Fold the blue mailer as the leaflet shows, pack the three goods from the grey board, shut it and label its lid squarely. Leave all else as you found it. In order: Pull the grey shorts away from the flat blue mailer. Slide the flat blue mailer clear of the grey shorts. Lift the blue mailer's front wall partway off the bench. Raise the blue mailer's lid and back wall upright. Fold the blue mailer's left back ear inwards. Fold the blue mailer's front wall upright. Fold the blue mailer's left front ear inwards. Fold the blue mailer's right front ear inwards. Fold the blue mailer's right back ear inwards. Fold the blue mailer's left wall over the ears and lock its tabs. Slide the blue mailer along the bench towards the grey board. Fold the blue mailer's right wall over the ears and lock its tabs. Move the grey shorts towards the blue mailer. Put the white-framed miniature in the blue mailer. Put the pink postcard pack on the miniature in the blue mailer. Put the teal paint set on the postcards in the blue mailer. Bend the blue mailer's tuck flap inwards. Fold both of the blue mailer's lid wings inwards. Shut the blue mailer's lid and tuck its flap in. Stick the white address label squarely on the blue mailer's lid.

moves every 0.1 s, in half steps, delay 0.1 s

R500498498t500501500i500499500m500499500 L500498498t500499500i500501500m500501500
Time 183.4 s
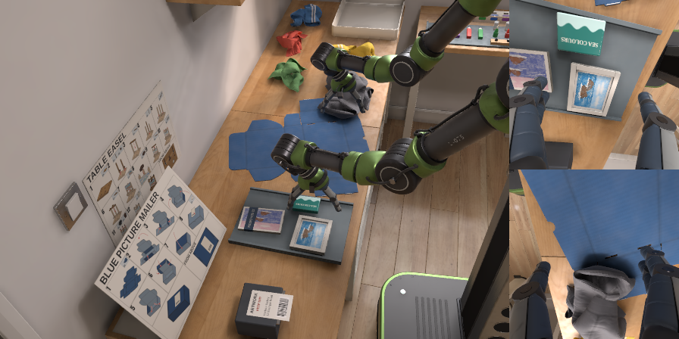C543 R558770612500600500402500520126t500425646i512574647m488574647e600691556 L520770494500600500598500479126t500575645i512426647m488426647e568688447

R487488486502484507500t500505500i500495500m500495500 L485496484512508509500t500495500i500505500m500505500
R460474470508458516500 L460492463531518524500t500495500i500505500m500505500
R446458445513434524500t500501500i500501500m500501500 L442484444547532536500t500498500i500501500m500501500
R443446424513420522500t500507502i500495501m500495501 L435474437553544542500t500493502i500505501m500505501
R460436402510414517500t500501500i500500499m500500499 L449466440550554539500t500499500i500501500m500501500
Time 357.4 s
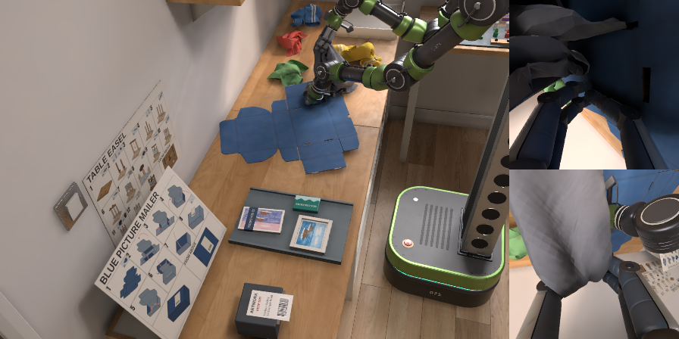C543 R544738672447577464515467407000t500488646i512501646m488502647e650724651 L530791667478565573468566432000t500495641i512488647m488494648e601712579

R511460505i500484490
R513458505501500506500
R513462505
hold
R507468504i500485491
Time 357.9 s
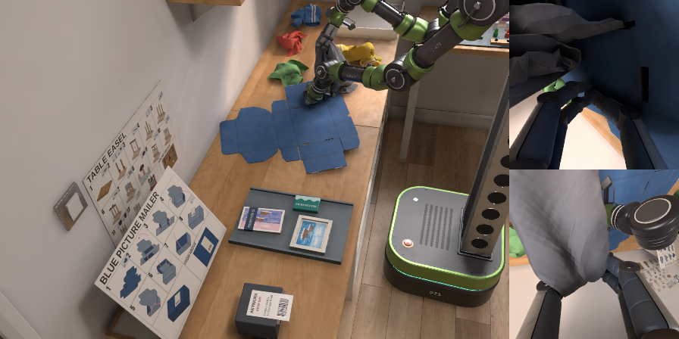C543 R545735672446576464515466407000t500487647i512500646m488501647e651725651 L529791667478565573468566432000t500495641i512488647m488494648e601712579

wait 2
Rt500527485 L518550486
hold
R507474504
R517476506503498505500
R527480509503496505500
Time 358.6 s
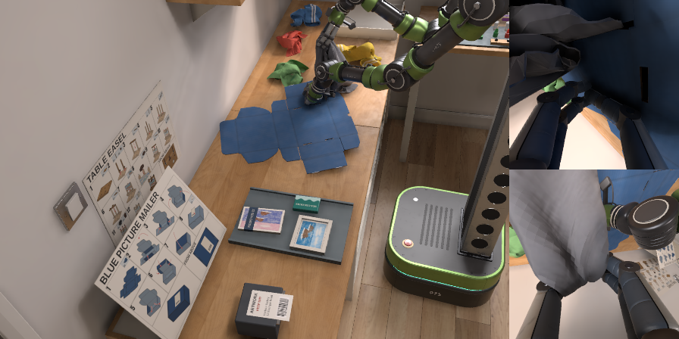C543 R545734672446576463515466407000t500487647i512499646m488501647e651725651 L529791667478565573468566432000t500495641i512488647m488494648e601712578

R533482510
R534482511503496503500
R536484511503496503500
R539486510
R539488510
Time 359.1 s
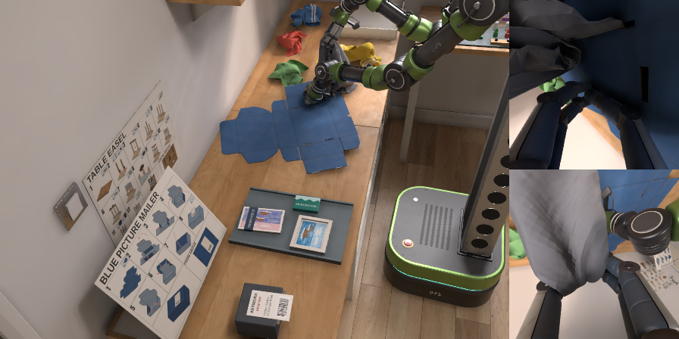C543 R550735673446576462518467407000t500487647i512499646m488501647e655726650 L529791667478565573468566432000t500495641i512488647m488494648e601712578

R539490508
R541490508
R541490508
R541492508
R541494508
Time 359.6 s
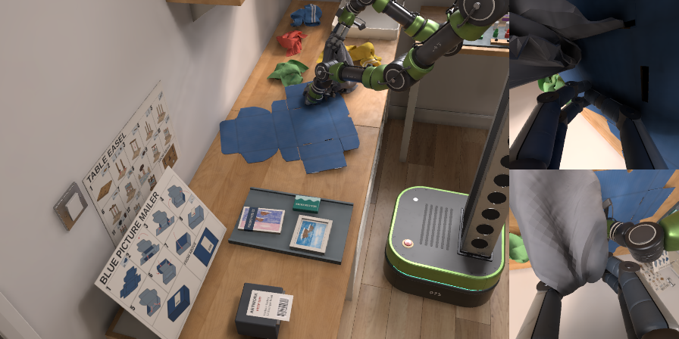C543 R556737674446575462519467408000t500487647i512499646m488501647e661727648 L530791667478565573468566432000t500495641i512488647m488494648e601712578

R541494508
R539494508
R532490506
hold
hold
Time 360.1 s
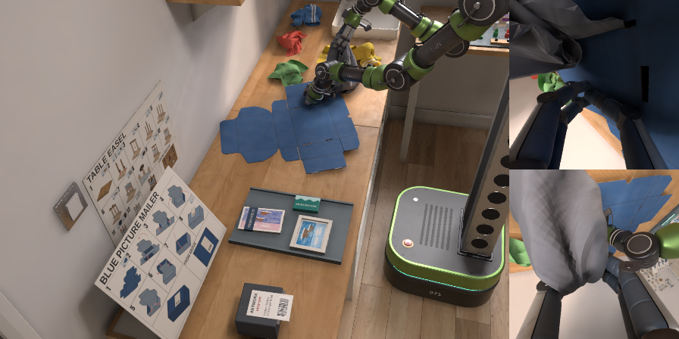C543 R562739674446575462519467408000t500487647i512499646m488501647e666728647 L530791667478565573468566432000t500495641i512488647m488494648e601712579

hold
hold
hold
hold
R499502504
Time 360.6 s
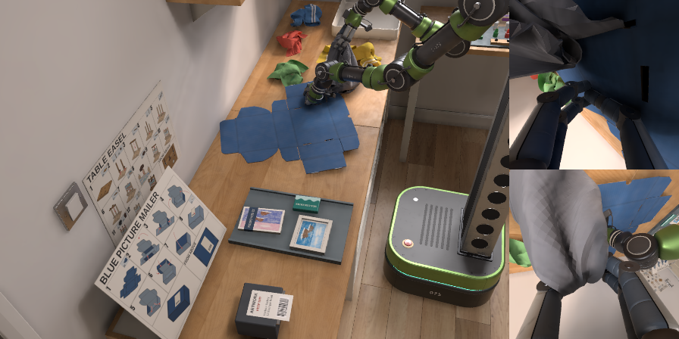C543 R562739674446575462519467408000t500487647i512499646m488501647e667728646 L530791667479565573468566432000t500495641i512487647m488494648e601712579

R485518502
R473532502 L514542487
R467542500 L513536489
R464550497 L510528492
R466552496 L509520496
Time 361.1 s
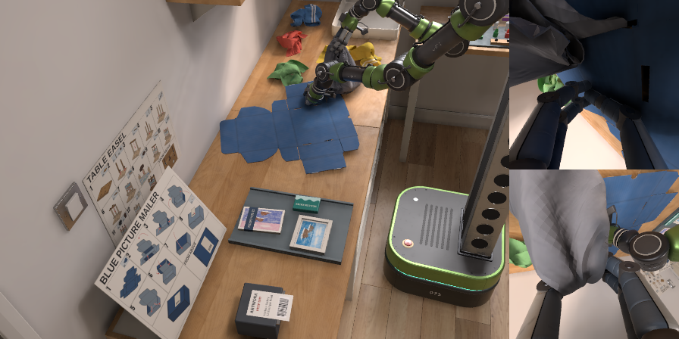C543 R558743675445575463520468407000t500488646i512500646m488501647e665728647 L530791667478565573467565432000t500495641i512488647m488494648e601712579

R476544496 L506512499
L506506501
L506504501
L506504501t500501501i500511497m500508497
L510506500i500511496m500508496
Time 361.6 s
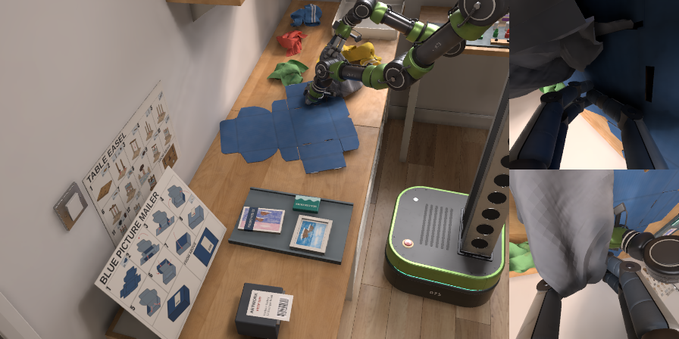C543 R552750674446575463519468407000t500488646i512500645m488501647e663727648 L530791668479566572468565431000t500498642i512491648m488496647e601712579

L516506500t500498499i500511496m500508496
L523508498t500498499
L526508496t500501501i500507498m500505498
L524510496
L518512494
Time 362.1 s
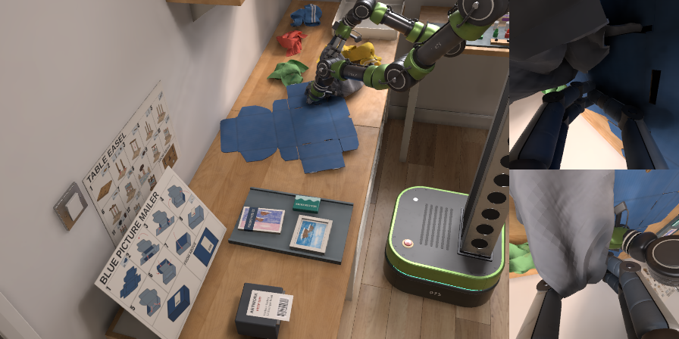C543 R553750674446575463519468407000t500488646i512500645m488501647e663727647 L532790668478566572468565431000t500499643i512493647m488497647e603713578

L513518491
L511526488
L512532484i500507497
L515538483
L517544482
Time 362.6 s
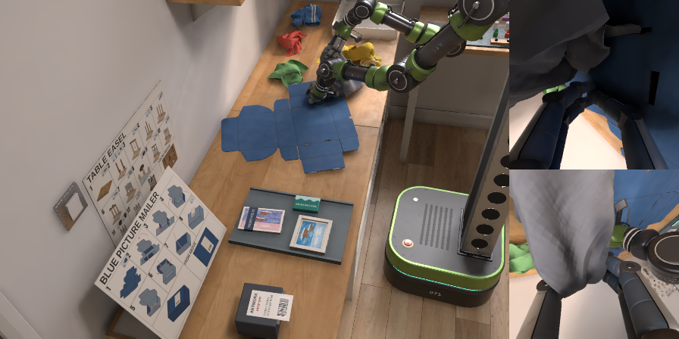C543 R553750674446575463519468407000t500488646i512500645m488501647e663727647 L533791668478566572468565431000t500498642i512492648m488496647e604713578

L517548480
L517548482
R500500500 L519546482
Lt500503501
Lt500503501i500513497m500509496
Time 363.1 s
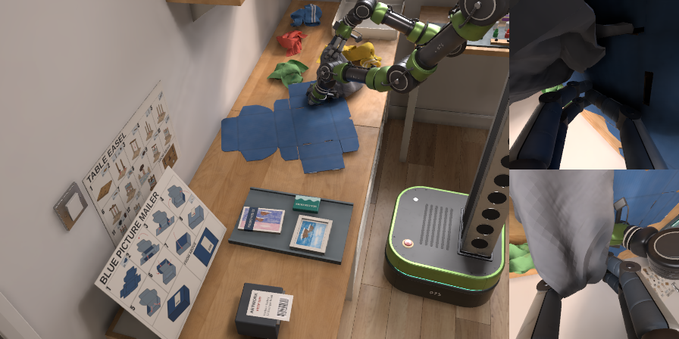C543 R553750674446575463519468407000t500488646i512500645m488501647e663727648 L533791667477565573468566432000t500495642i512489648m488495648e603713578

hold
Lt500501500i500514496m500510496
hold
Lt500500499i500516495m500511495
R502498499 Lt500499499m500512495
Lt500498498i500517494m500512494
R502498499 Li500518494m500513494
Lt500497498
Lt500496497i500519493m500514493
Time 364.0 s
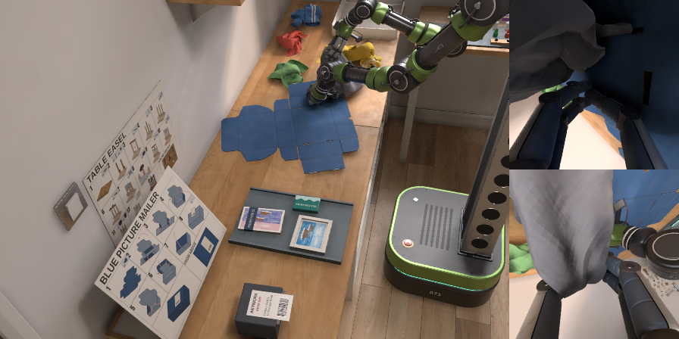C543 R554750674446575463519468407000t500488646i512500645m488501647e663727647 L533792667477565573468566432000t500495641i512489648m488496647e604714578

hold
R500500500 Lt500495496i500520492m500515493
hold
L517538488t500493495i500522491m500516492
L515528491
L512520495t500492495i500523491m500517492
L509512498t500491494m500517491
R500498500 L506504499t500490493i500524490m500517491
L504498501t500489493m500518491
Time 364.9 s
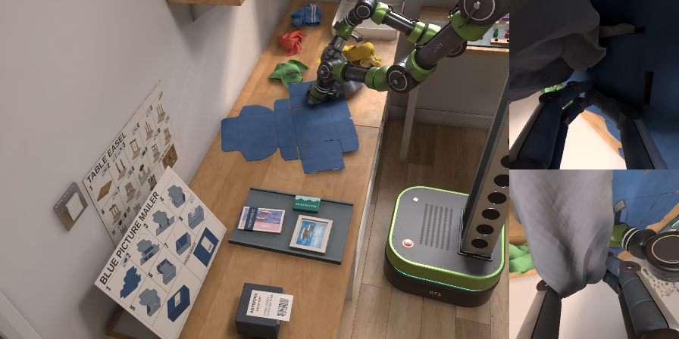C543 R553750674446575463519468407000t500488646i512500645m488501647e663728647 L533791667478566572468565431000t500496641i512490648m488497647e603713578

L502494500t500491494i500521491m500516492
L502492499t500495497i500516493m500513494
L503494497t500498499i500512495m500509496
L503496495t500501501i500507497m500505498
Lt500502501i500506498m500504498
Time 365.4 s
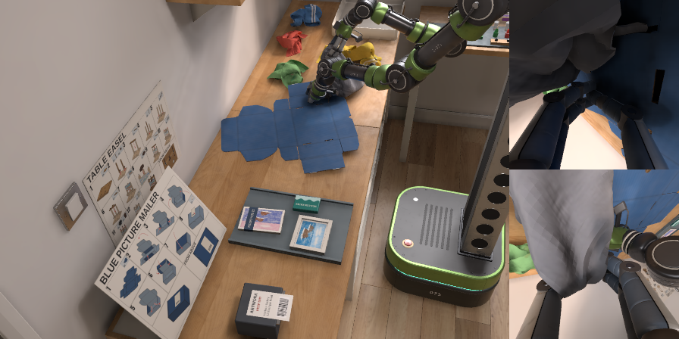C543 R553750674446575463519468407000t500488646i512500645m488501647e664728647 L533790668479567571468564430000t500498642i512495647m488498647e604713578

hold
Lt500503502i500504499m500503499
Lm500502499
Lt500503501i500504498
hold
L500500498t500503501m500502499
Lt500503501m500501499
Lt500503501
hold
Lt500504501
Lm500500499
hold
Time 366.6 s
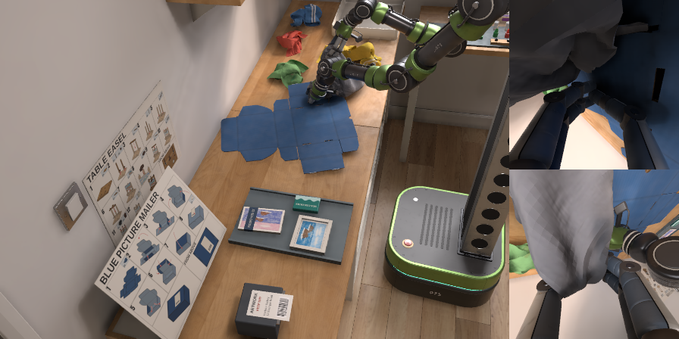C543 R553750674446575463519468407000t500488646i512500645m488501647e664728647 L533789668479567571468564430000t500501642i512495647m488498646e604714578

hold
L501506496
L499510494m500499500
L499514494t500504501
L502516492t500501501i500506498m500502500
L502518490t500501501i500507497m500503499
L504520491
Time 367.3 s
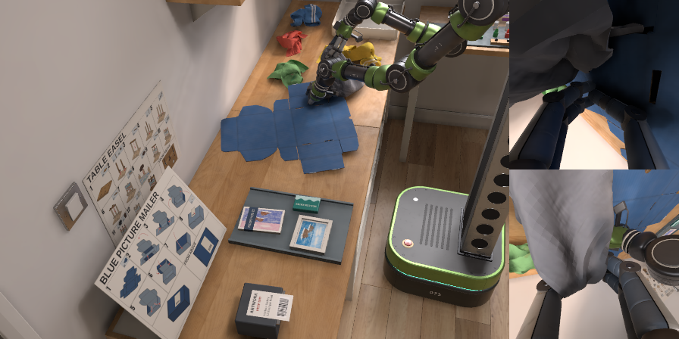C543 R554750674446575463519468407000t500488646i512500645m488501647e664727647 L533790668479567571468564430000t500501641i512493647m488497646e603713578

L504520491t500500501i500508497m500504498
Lt500500501i500510497m500505498
Lt500499501i500511496m500506497
Lm500507497
Lt500498500i500513495
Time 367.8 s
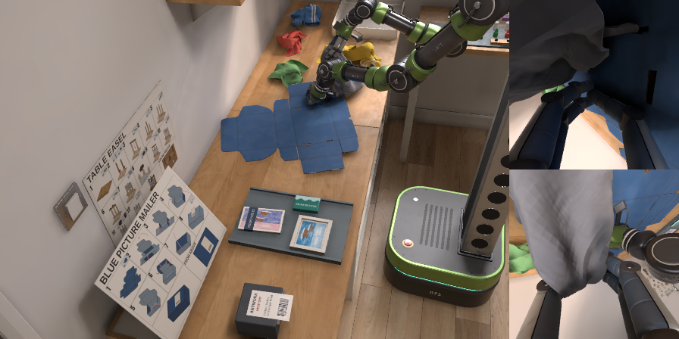C543 R554750674446575463519468407000t500488646i512500645m488501647e664727647 L533791667479566572468565431000t500498641i512491648m488497647e603713578

Lt500497500i500514495m500509496
L506520493t500496499
L506524491t500496498i500515494m500510495
L507530489t500496498i500516494m500511495
L509534488t500495497i500517493m500512494
L510538486t500495497i500518493
L510540484t500494496i500519492m500513493
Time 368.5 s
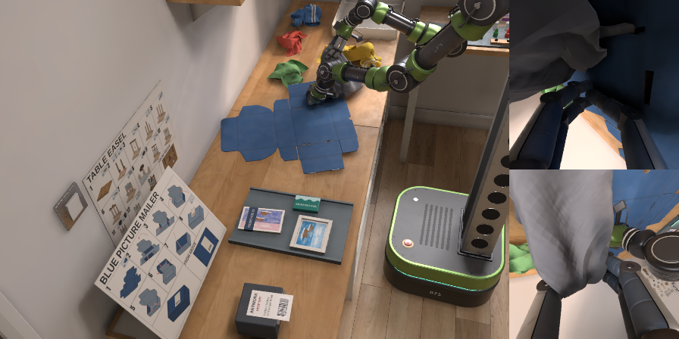C543 R554750674446575463519468407000t500488646i512500645m488501647e663727647 L533791667478565572468565431000t500496641i512490648m488497647e603713577

L511542480t500494496i500520492m500514493
L512540478t500493496i500521492
L512540476i500522491m500515492
L513540474t500493495i500523490
L513540472t500492495i500525490m500516492
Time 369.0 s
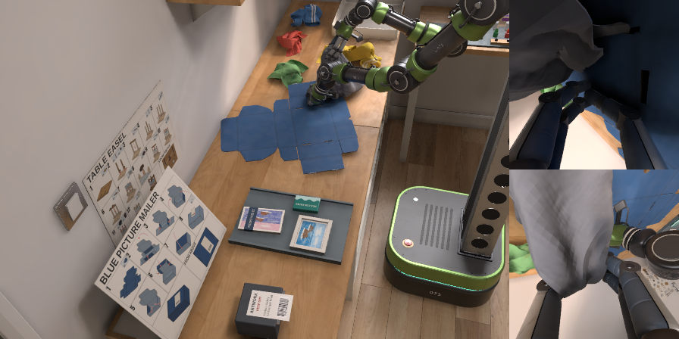C543 R554750674446575463519468407000t500488646i512500645m488501647e663727647 L532792666478565573468565432000t500494641i512487649m488497647e603714577

L514538470
L514538470t500492494i500527489m500518491
Lt500491493i500529487m500519490
hold
hold
